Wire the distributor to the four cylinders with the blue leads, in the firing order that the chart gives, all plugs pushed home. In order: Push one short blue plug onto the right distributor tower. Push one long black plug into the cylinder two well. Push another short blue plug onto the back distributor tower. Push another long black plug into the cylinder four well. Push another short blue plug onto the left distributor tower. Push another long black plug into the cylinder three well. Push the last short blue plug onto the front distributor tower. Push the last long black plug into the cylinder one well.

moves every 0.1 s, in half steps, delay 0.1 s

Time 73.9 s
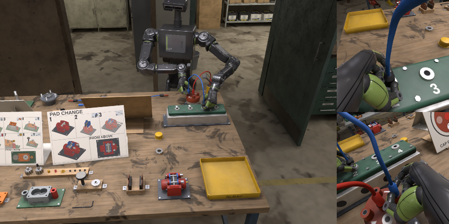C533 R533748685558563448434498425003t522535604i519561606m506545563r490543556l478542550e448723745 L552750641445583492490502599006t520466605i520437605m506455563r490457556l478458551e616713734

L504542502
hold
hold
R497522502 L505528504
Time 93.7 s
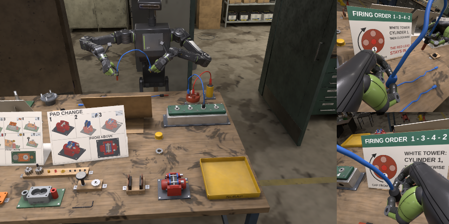C533 R420707680571571496494500400007t517530607i518559609m507545563r490543556l478542551e346685771 L471713707422561514518500598004t515467607i518441608m506455563r490457556l478458551e577715755

B525554500
B522548500
B520543500
B517536500
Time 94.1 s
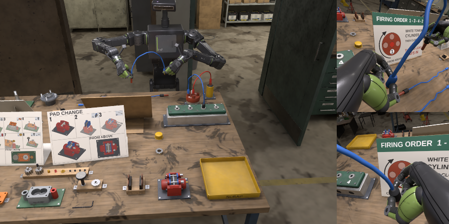C533 R441707673570571496494500400007t517530607i518559609m507545563r490543556l478542551e369685763 L491713699422561514518500598004t515467607i518441608m506455563r490457556l478458551e599715747

B513527500
B508519500
B504509500
hold
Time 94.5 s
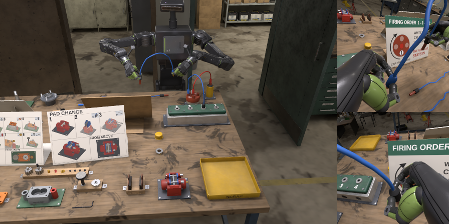C533 R452707668570571496494500400007t517530607i518559609m507545563r490543556l478542551e378685760 L503713695422561514518500598004t515467607i518441608m506455563r490457556l478458551e608715743

hold
hold
hold
hold
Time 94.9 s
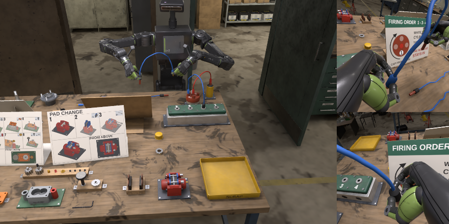C533 R450707669571571496494500400007t517530607i518559609m507545563r490543556l478542551e378685759 L501713696422561514518500598004t515467607i518441608m506455563r490457556l478458551e608715743

hold
hold
hold
hold
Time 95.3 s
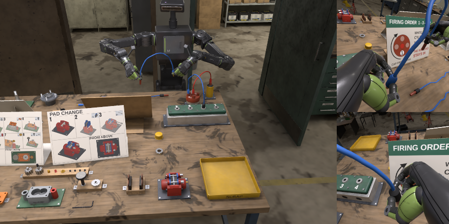C533 R451707668571571496494500400007t517530607i518559609m507545563r490543556l478542551e378685759 L502713695422561514518500598004t515467607i518441608m506455563r490457556l478458551e608715743

hold
R505496504 L506494501
R512494511 L518480498500502500500
R521488522499502503500 L532462494499504498500
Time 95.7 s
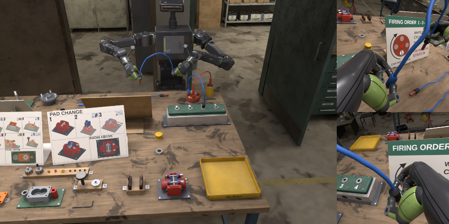C533 R452707669571571496494500400007t517530607i518559609m507545563r490543556l478542551e378685760 L503711695422561515519500598004t515467607i518441608m506455563r490457556l478458551e609714743

R536484529 L551442491499506498500
R552484533499504503500 L572430489499506498500
R567486526500504504500 L587438487498508497500
R576490515500504504500 L596454486498510497500
